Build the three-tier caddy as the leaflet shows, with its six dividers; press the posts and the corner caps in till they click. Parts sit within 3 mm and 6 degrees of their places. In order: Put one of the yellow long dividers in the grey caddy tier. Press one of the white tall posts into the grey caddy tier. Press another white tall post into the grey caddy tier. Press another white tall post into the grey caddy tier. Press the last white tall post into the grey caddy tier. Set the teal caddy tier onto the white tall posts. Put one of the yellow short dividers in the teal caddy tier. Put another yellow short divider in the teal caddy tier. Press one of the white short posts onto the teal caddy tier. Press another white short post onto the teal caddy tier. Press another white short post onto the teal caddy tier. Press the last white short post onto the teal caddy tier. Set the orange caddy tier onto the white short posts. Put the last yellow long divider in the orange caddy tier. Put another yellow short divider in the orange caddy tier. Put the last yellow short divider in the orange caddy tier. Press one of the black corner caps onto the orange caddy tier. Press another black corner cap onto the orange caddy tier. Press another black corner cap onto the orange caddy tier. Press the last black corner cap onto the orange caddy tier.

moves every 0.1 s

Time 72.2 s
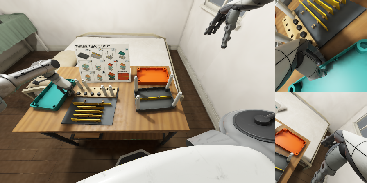C552 R581545358500600500501500600104t509490633i525612635m506613635r489613631e639504267 L364650365465593504407464510018t516467634i526432635m507432635r489456572e374563289 E483552

Li500505500m500505500
Lt501495500i500505500m500505500
Lt501495500i500505500m500505500
Lt501496500i500506500m500505500
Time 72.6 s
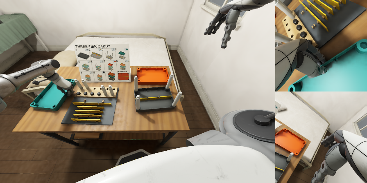C552 R581545358500600500501500600104t509490633i525612635m506613635r489613631e639504267 L364650365465593504407464510005t517460635i526438636m507438636r489456572e374563290 E483552

Lt501495500i500502500m500503500
Lt500499499i499502499
Lt501487495i498507497m499506496r500500498
Lt503476490i497513495m499512494r500500497
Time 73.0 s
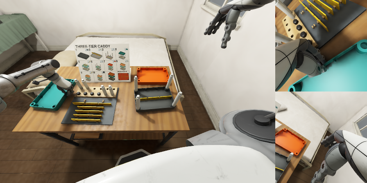C552 R581545358500600500501500600104t509490633i525612635m506613635r489613631e639504267 L364650365465593504407464510000t517458634i525441635m507441635r489456571e374563289 E483552

Lt504468485i496516493m499515491r500500497
Lt503470485r500500497
Lt503470485m498515492r500500497
Lt503470485r500500497
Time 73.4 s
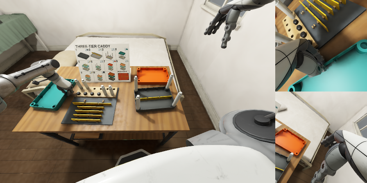C552 R581545358500600500501500600104t509490633i525612635m506613635r489613631e639504267 L364650365465594504407465510000t517457634i523442635m506441635r489456566e374563290 E483552

Lt503470485r500500497
Lt503470485r500499497
Lt503470485r500499497
Lt502470486r500499497
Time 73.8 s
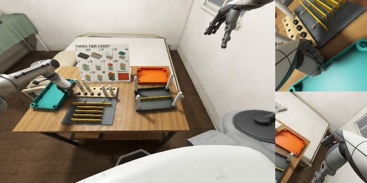C552 R581545358500600500501500600104t509490633i525612635m506613635r489613631e639504267 L364650365465594504407465511000t517457634i523442635m505442635r489455563e374563290 E483552

Lt502470486
Lt502470486r500499498
Lt502470486r500498499
L500498499t501470486m501514493
L500497498t501470486
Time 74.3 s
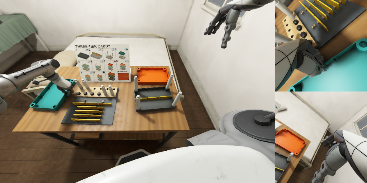C552 R581545358500600500501500600104t509490633i525612635m506613635r489613631e639504267 L364650365465594504407465511000t517457634i523442635m506442635r489453560e374563290 E483552

Lt501470486
Lt501470485
L500498499t500470485i499515494
Lt500470485
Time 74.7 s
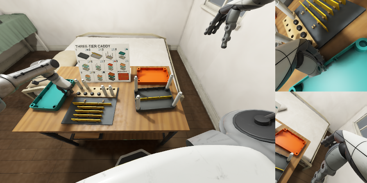C552 R581545358500600500501500600104t509490633i525612635m506613635r489613631e639504267 L364650364465594504407465510000t517457634i525442635m507442635r489453560e374563289 E483552

Lt506471486r499502503
Li497515493
Lr500502503
Lr500503503
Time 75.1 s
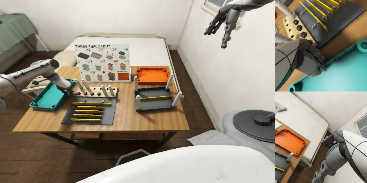C552 R581545358500600500501500600104t509490633i525612635m506613635r489613631e639504267 L364650365465594504407465510000t517457634i526443635m507442635r489456564e374563289 E483552

hold
Lm498514492r500503502
hold
hold
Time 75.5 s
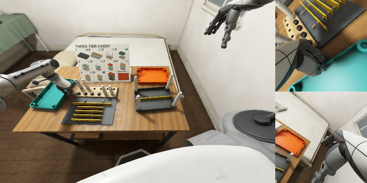C552 R581545358500600500501500600104t509490633i525612635m506613635r489613631e639504267 L364650365465594504407465510000t517457634i526442635m505442635r489459566e374563289 E483552

hold
hold
L500488499
L500478499
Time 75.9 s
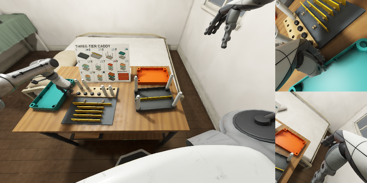C552 R581545358500600500501500600104t509490633i525612635m506613635r489613631e639504267 L364647365465594504407465510000t517457634i526442635m504442635r489459566e374562289 E483552

L500469499e495480499
L500464498
L501457498
L500452498
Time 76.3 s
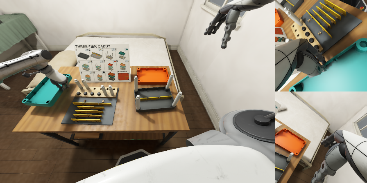C552 R581545358500600500501500600104t509490633i525612635m506613635r489613631e639504267 L365633364465594504407465510000t517457634i526442635m504442635r489459566e370553286 E483552

L500450499
L500451499e498475500
L500459499e501477502
L500469498
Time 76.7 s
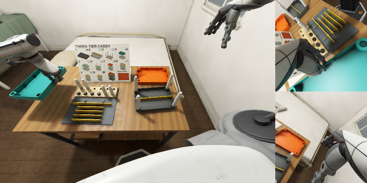C552 R581545358500600500501500600104t509490633i525612635m506613635r489613631e639504267 L364615365465594504407465510000t517457634i526442635m504442635r489459566e368543284 E483552

L501482499
hold
hold
hold
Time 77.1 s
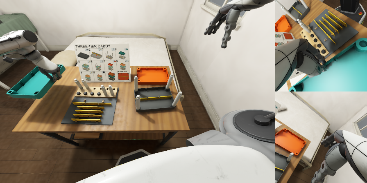C552 R581545358500600500501500600104t509490633i525612635m506613635r489613631e639504267 L364612365465594504407465510000t517457634i526442635m504442635r489459566e368541284 E483552

hold
L500498498 B500499500
B498493500
B493481500
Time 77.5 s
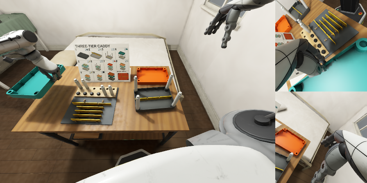C552 R582545358501600500501500600104t509490633i525612635m506613635r489613631e639504267 L365612364466594504407466510000t517457634i526442635m504442635r489459566e368541284 E483552

L502497499500500502500 B488467500
B484456500
L507494499 B482447500
B480442501
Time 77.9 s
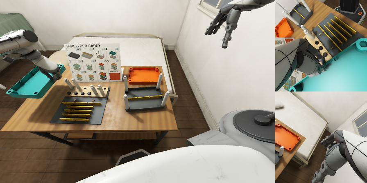C552 R582545358500600500501500600104t509490633i525612635m506613635r489613631e636504267 L365612365465594504407465510000t517457634i526442635m504442635r489459566e364540284 E483552

B479440501
B480442501
B482448500
B485458500
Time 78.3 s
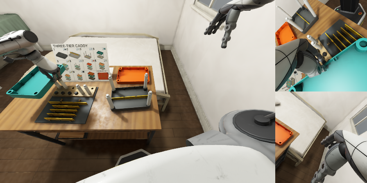C552 R581545358500600500501500600104t509490633i525612635m506613635r489613631e636504267 L364612364465593504407464510000t517457634i526442635m504442635r489459566e364541284 E483552

B489470500
B494483500
hold
hold
